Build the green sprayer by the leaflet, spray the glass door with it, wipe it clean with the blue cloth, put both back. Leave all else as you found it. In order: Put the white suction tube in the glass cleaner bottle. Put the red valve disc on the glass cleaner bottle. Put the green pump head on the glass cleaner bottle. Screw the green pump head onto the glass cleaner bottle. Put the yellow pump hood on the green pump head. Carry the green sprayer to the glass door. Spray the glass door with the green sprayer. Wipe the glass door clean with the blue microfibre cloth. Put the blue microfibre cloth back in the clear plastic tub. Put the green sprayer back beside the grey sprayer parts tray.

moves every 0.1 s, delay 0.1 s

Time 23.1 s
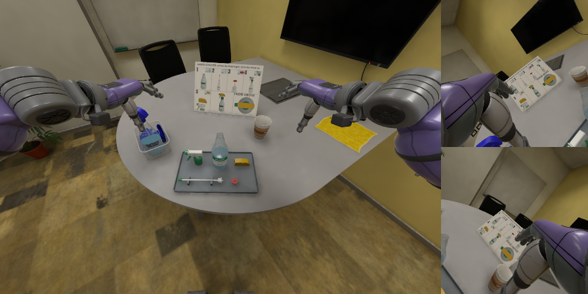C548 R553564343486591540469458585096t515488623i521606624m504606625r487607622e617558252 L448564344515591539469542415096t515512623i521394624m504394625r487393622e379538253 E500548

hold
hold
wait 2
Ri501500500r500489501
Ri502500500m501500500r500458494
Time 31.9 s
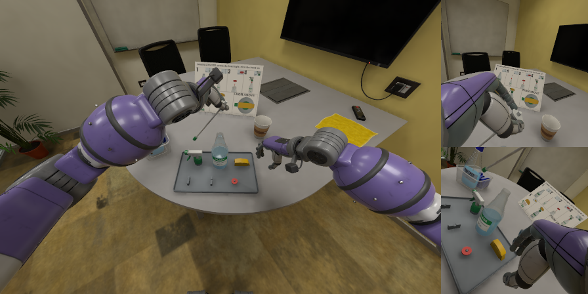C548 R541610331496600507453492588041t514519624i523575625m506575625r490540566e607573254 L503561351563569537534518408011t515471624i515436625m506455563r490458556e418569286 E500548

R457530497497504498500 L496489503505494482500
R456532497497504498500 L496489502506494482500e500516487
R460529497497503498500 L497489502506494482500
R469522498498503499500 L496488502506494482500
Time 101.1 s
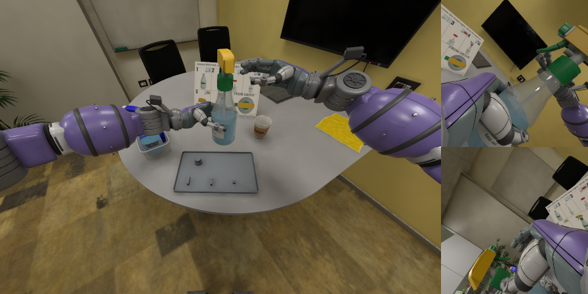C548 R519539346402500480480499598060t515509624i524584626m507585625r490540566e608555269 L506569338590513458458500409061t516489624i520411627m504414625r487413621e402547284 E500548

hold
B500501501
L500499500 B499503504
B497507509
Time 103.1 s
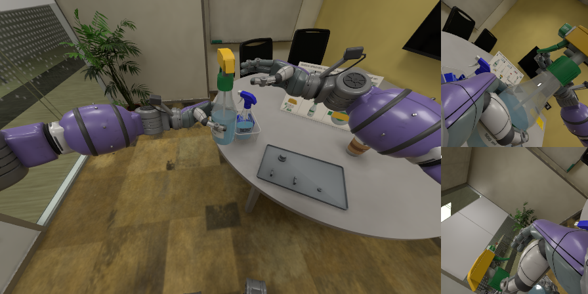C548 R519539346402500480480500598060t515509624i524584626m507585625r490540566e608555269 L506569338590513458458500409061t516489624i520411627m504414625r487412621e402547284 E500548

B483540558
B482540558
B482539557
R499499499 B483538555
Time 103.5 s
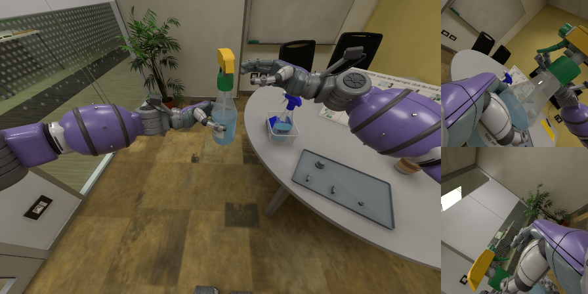C548 R519539346402500480480500598060t515509624i524584626m507585625r490540566e608555269 L506569338590513458458500409061t516489624i520411627m504414625r487412621e402547284 E500548

B484537553
B485535550
B486533548
B488530543
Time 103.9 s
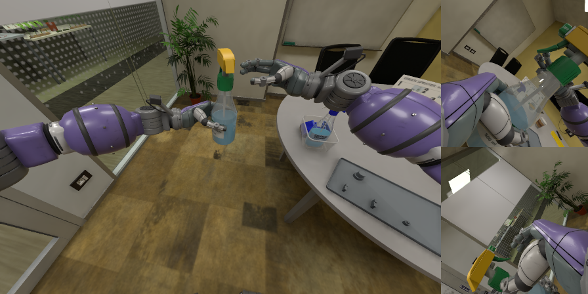C548 R519539347402500480480500598060t515509624i524584626m507585625r490540566e608555269 L506569338590513458458500409061t516489624i520411627m504414625r487412621e402547284 E500548

B488528541
B490525537
B491522533
B492520528
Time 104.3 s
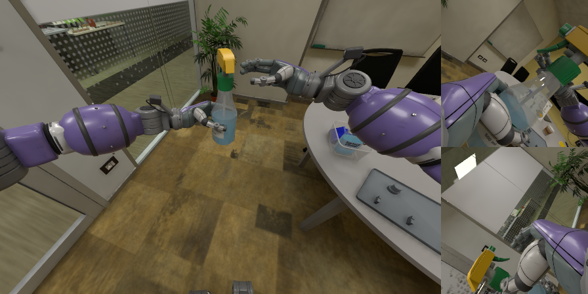C548 R519539347402500480480500598060t515509624i524584626m507585625r490540566e609555269 L506569338590513458458500409061t516489624i520411627m504414625r487412621e402547284 E500548

B493516523
B495512518
B497509513
B498506507
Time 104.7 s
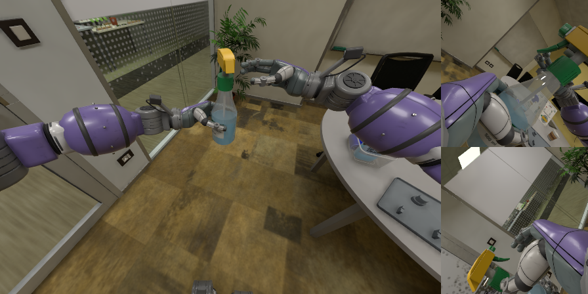C548 R519539347402501480480500598060t515509624i524584626m507585625r490540566e609555269 L506569338590513458458500409061t516489624i520411627m504414625r487412621e403547284 E500548

B499503503
B501502504
B504505509
B507510516
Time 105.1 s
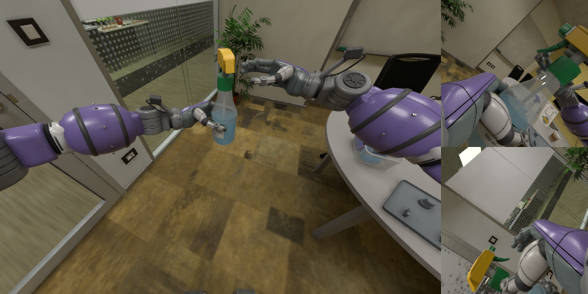C548 R519539347402500480480499598060t515509624i524584626m507585625r490540566e608555269 L506569338590513458458500409061t516489624i520411627m504414625r487412621e402548284 E500548

Lt502451484 B509515523
B511519529
B514522534
B516525539
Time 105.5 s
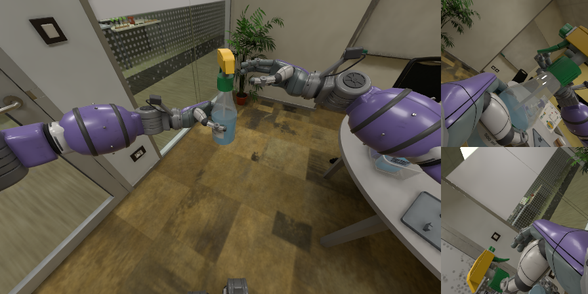C548 R519539347402500480480500598060t515509624i524584626m507585625r490540566e608555269 L506569338590513458458500409061t514489624i520411627m504414625r487412622e402547284 E500548

B517528544
B518532548
B520535552
B521536555
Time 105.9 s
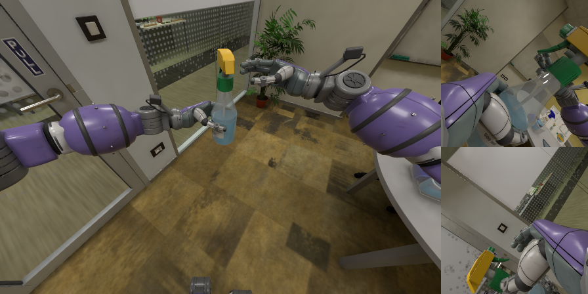C548 R519539347402500480480500598060t515509624i524584626m507585625r490540566e608555269 L506569338590513458458500409061t514489624i520411627m504414625r487412622e402547284 E500548

B522538559
B523540561
B524542564
B524542564
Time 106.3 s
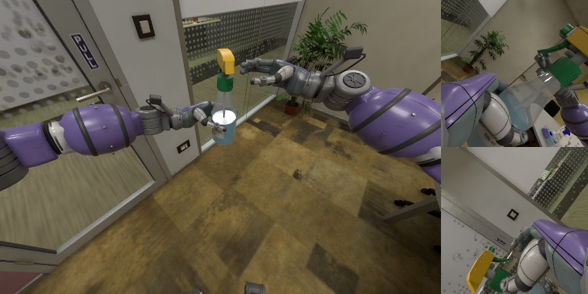C548 R519539347402500480480500598060t515509624i524584626m507585625r490540566e608555269 L505569338590514458458500409061t514489624i520411627m504414625r487412622e402547284 E500548

B524542564
B524542564
B523541564
Lt505451484 B523541563
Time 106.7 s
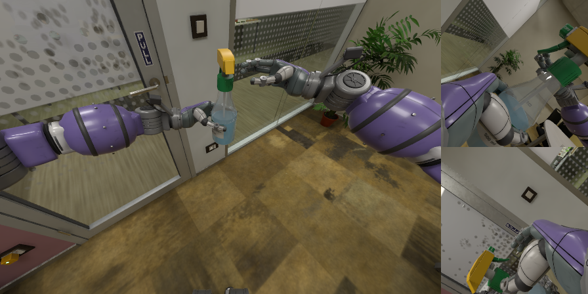C548 R519539347402500480480500598060t515509624i524584626m507585625r490540566e608555269 L506569338590513458458500409061t514489624i520411627m504414625r487412622e402547284 E500548

B523539560
B522538558
B521536555
B519533550
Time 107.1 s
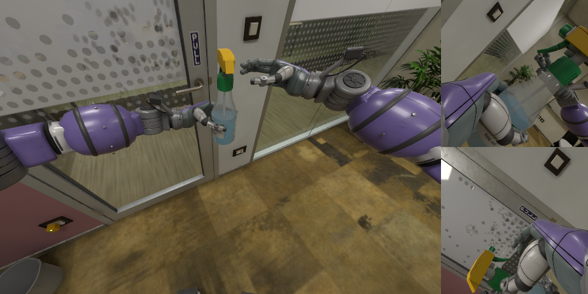C548 R519539347402500480480500598060t515509624i524584626m507585625r490540566e608555269 L506569338590513458458500409061t515489624i520411627m504414625r487412622e402547284 E500548

B518530546
B516527542
B514523537
B513520532
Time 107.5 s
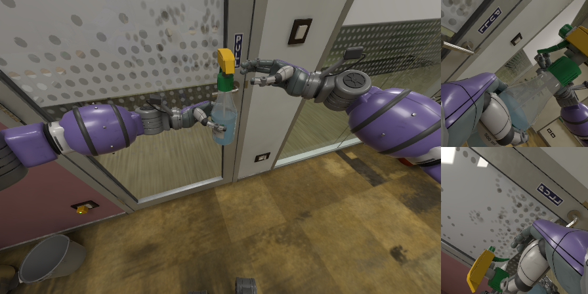C548 R519539347402500480480500598060t515509624i524584626m507585625r490540566e609555269 L506569338590513458458500409061t515489624i520411627m504414625r487412622e403547284 E500548

B510516525
B508512519
B505508513
B503504507
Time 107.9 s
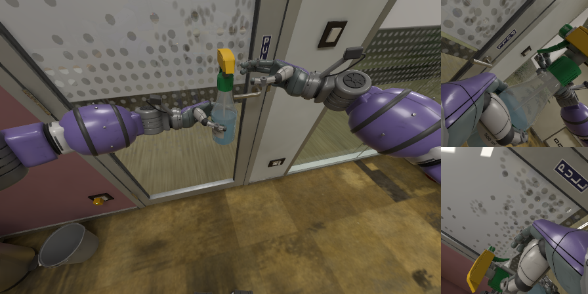C548 R519539346402500480480500598060t515509624i524584626m507585625r490540566e609555269 L506569338590513458458500409061t515489624i520411627m504414625r487412622e403547284 E500548

hold
hold
hold
hold
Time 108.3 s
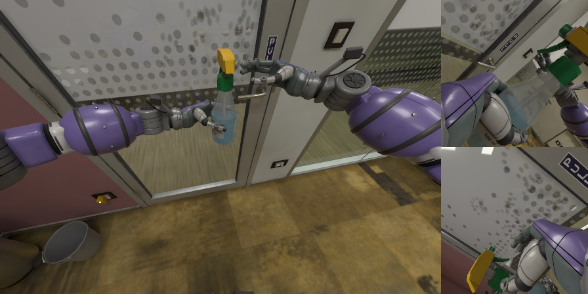C548 R519539347402500480480500598060t515509624i524584626m507585625r490540566e608555269 L506569338590513458458500409061t515489624i520411627m504414625r487412622e402547284 E500548

hold
E501497
E506479
E514449
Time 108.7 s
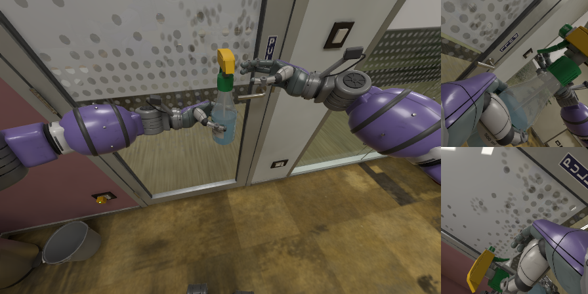C548 R519539346402500480480500598060t515509624i524584626m507585625r490540566e608555269 L506569338590513458458500409061t515489624i520411627m504414625r487412622e402548284 E500548

E524414
E530390
E532385
E527402
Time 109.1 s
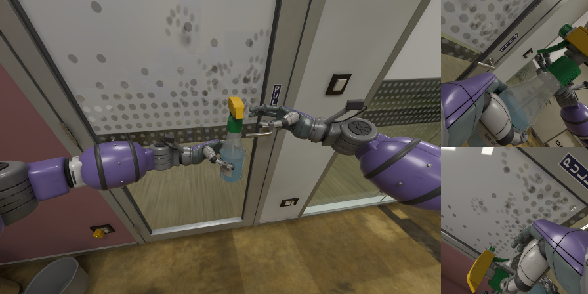C532 R528545342401500487487500599060t515509624i524584626m507585625r490540566e611561259 L514574335587513452451500413061t515489624i520411627m504414625r487412622e407553289 E504532

E518436
hold
hold
hold
